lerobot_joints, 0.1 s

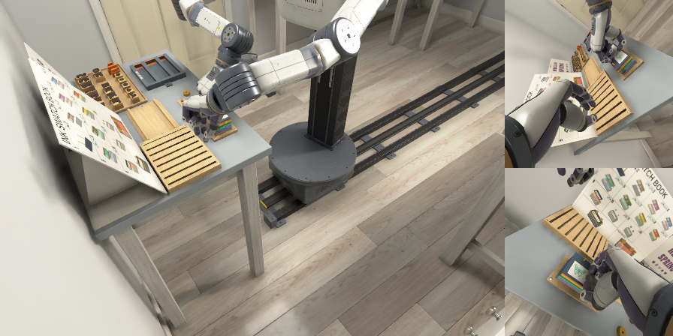R joints 78 13 -90 93 38 -88 91, 583 30 849, 5 -1 -100, 99 -15 5, 7, tips 18 31 106, 18 63 108, 7 44 74, -10 40 65, -21 39 59. L joints 79 15 -38 28 86 -91 -101, 731 169 938, 27 -17 -95, 23 97 -11, 13, tips 15 -33 125, 24 -60 125, 7 -61 126, -10 -40 66, -21 -39 60. Torso joints 624. Base. Camera 1077 716 1467, -46 -51 -72, -69 72 -6
{"right_j1.pos": 78.1, "right_j2.pos": 12.7, "right_j3.pos": -90.4, "right_j4.pos": 93.4, "right_j5.pos": 38.5, "right_j6.pos": -88.0, "right_j7.pos": 91.0, "right_grip.pos": 8, "right_thumb_x.pos": 17.7, "right_thumb_y.pos": 31.0, "right_thumb_z.pos": 106.1, "right_index_x.pos": 18.0, "right_index_y.pos": 63.3, "right_index_z.pos": 107.9, "right_middle_x.pos": 6.6, "right_middle_y.pos": 43.6, "right_middle_z.pos": 73.9, "right_ring_x.pos": -9.5, "right_ring_y.pos": 40.2, "right_ring_z.pos": 65.4, "right_little_x.pos": -21.4, "right_little_y.pos": 39.0, "right_little_z.pos": 59.5, "left_j1.pos": 78.6, "left_j2.pos": 15.0, "left_j3.pos": -37.9, "left_j4.pos": 27.7, "left_j5.pos": 86.2, "left_j6.pos": -90.6, "left_j7.pos": -101.5, "left_grip.pos": 14, "left_thumb_x.pos": 14.7, "left_thumb_y.pos": -32.7, "left_thumb_z.pos": 124.7, "left_index_x.pos": 24.1, "left_index_y.pos": -60.5, "left_index_z.pos": 125.1, "left_middle_x.pos": 6.5, "left_middle_y.pos": -61.2, "left_middle_z.pos": 125.6, "left_ring_x.pos": -9.7, "left_ring_y.pos": -39.8, "left_ring_z.pos": 66.2, "left_little_x.pos": -21.2, "left_little_y.pos": -38.7, "left_little_z.pos": 59.9, "t1.pos": 624.4, "forward.pos": 0.0, "left.pos": 0.0, "turn_left.pos": 0.0}

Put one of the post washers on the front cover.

{"right_j1.pos": 78.1, "right_j2.pos": 12.7, "right_j3.pos": -90.4, "right_j4.pos": 93.3, "right_j5.pos": 38.4, "right_j6.pos": -87.9, "right_j7.pos": 91.0, "right_grip.pos": 0, "right_thumb_x.pos": 17.7, "right_thumb_y.pos": 36.0, "right_thumb_z.pos": 106.1, "right_index_x.pos": 18.0, "right_index_y.pos": 58.3, "right_index_z.pos": 107.9, "right_middle_x.pos": 6.6, "right_middle_y.pos": 43.7, "right_middle_z.pos": 74.1, "right_ring_x.pos": -9.5, "right_ring_y.pos": 40.7, "right_ring_z.pos": 66.4, "right_little_x.pos": -20.9, "right_little_y.pos": 39.1, "right_little_z.pos": 59.0, "left_j1.pos": 78.6, "left_j2.pos": 15.0, "left_j3.pos": -37.9, "left_j4.pos": 27.6, "left_j5.pos": 86.2, "left_j6.pos": -90.6, "left_j7.pos": -101.6, "left_grip.pos": 14, "left_thumb_x.pos": 14.7, "left_thumb_y.pos": -32.5, "left_thumb_z.pos": 124.7, "left_index_x.pos": 24.1, "left_index_y.pos": -60.4, "left_index_z.pos": 125.1, "left_middle_x.pos": 6.6, "left_middle_y.pos": -61.2, "left_middle_z.pos": 125.6, "left_ring_x.pos": -9.7, "left_ring_y.pos": -39.8, "left_ring_z.pos": 66.3, "left_little_x.pos": -21.0, "left_little_y.pos": -38.7, "left_little_z.pos": 59.9, "t1.pos": 624.4, "forward.pos": -0.1, "left.pos": 0.0, "turn_left.pos": 0.0}
